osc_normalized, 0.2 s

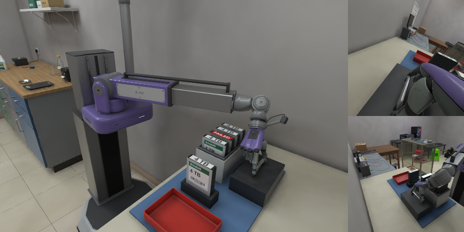R 788 210 939, 29 3 -96, 12 -99 0, 57, tips 15 -6 122, 16 101 120, 7 33 70, -8 29 64, -18 31 56. Camera 1049 -438 1431, -68 60 -42, 66 75 1

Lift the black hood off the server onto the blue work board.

[-0.011, -0.006, 0.045, 0.000, 0.000, 0.000, -0.28, -0.001, -0.017, 0.000, 0.003, 0.010, -0.007, 0.000, 0.000, 0.000, 0.000, 0.000, 0.000, 0.007, -0.001, -0.001]
